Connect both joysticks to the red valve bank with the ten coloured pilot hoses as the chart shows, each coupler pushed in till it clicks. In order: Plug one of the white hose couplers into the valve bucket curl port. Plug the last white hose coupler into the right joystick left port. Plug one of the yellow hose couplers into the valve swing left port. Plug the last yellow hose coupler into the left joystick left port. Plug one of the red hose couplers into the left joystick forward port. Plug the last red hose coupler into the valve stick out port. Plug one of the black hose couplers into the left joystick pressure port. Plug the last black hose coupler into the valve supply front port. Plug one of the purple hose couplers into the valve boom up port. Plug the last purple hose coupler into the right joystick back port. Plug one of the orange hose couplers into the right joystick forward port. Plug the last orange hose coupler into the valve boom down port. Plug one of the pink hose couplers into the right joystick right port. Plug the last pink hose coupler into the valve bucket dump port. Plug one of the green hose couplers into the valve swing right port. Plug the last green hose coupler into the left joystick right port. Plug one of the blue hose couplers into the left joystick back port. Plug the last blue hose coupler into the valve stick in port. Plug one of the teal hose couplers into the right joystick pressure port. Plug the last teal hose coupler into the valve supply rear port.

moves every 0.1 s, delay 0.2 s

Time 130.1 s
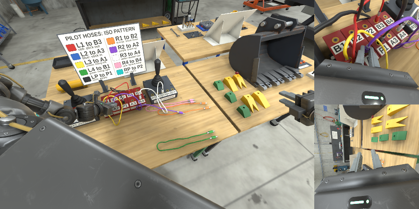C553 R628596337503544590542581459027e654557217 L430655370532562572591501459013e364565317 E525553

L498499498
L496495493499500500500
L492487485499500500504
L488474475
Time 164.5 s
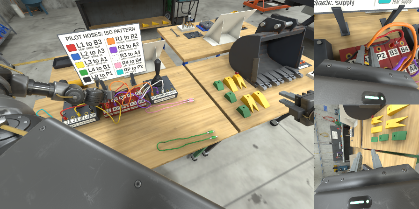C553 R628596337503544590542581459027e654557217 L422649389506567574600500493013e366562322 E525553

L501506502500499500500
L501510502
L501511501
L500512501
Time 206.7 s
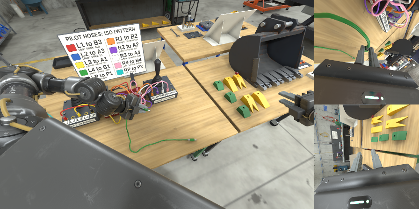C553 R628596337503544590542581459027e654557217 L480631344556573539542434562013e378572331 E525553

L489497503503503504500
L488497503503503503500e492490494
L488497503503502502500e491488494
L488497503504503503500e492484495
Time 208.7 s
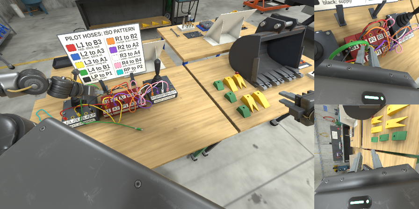C553 R628596337503544590542581459027e654557217 L415630373530576558594484471013e350554292 E525553

L500539516502503504500
L504530508
L504517504
hold
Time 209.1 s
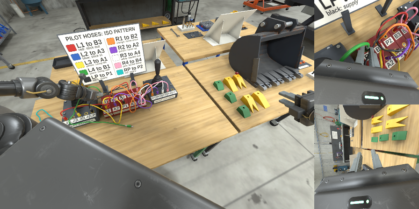C553 R628596337503544590542581459027e654557217 L408645382527575560591500459013e355553304 E525553

hold
hold
hold
hold
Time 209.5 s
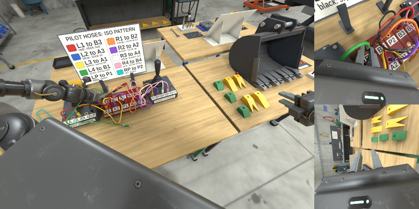C553 R628596337503544590542581459027e654557217 L409650383527575560591500459013e357554309 E525553

L501504501502500500500
L501507502
L501510502
L500510502
L500512500
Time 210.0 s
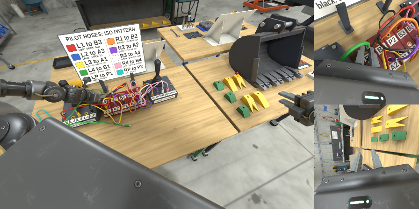C553 R628596337503544590542581459027e654557217 L409651383527575561591501459013e358554310 E525553

L500513499500501500500
L500515499498501501500
L500515499
L499517498e505506506
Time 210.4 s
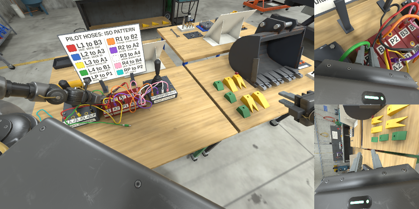C553 R628596337503544590542581459027e654557218 L409654384527574562591501459013e359555313 E525553

L499518498497500500500e505507506
L499518498e504506505
L499513498
L500508499500501500500
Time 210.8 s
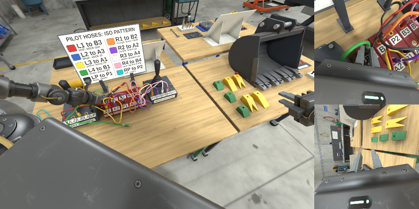C553 R628596337503544590542581459027e653557218 L409655385526574562591502459014e360556315 E525553

L500504500501501499500
L500503500
L500502500
hold
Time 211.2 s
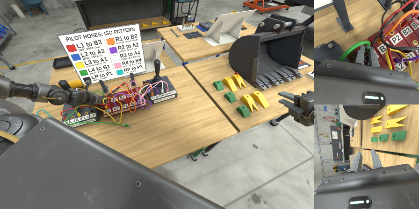C553 R628596337503544590542581459027e653557218 L409656384527575561591501459013e360556314 E525553

hold
L500500500500500500500
hold
hold
hold
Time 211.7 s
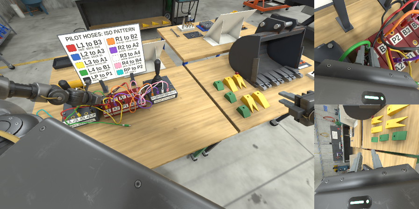C553 R628596337503544590542581459027e654557217 L409656384527575560591501459013e360556313 E525553

L500500500500500500500
hold
hold
hold
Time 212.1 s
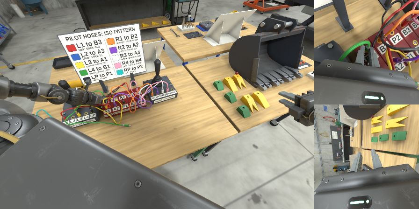C553 R628596337503544590542581459027e654557217 L409656384527576560591501459013e360556313 E525553

L500500500501500500510
hold
hold
hold
hold
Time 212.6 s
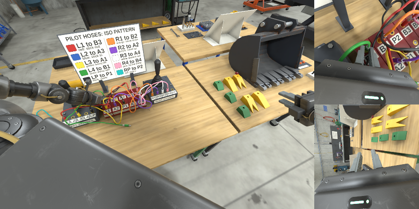C553 R628596337503544590542581459027e654557217 L409656384526576559591501459020e360556313 E525553

L499499498502500499500
L497495493502500498504
L493484485
L489471477
